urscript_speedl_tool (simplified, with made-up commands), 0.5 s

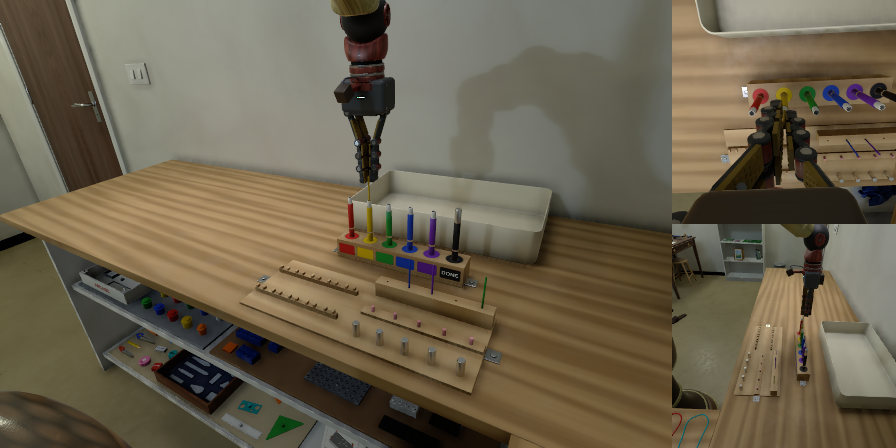R 54 243 730, 0 100 0, 85 0 -53, 2. Base. Camera 436, -3 44 90, 100 7 0

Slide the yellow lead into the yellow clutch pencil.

speedl(in_tool([-0.002, 0.001, 0.068, 0.00, 0.00, 0.00]), a=5)
rq_move(255)
set_base([0.000, 0.000, 0.000])
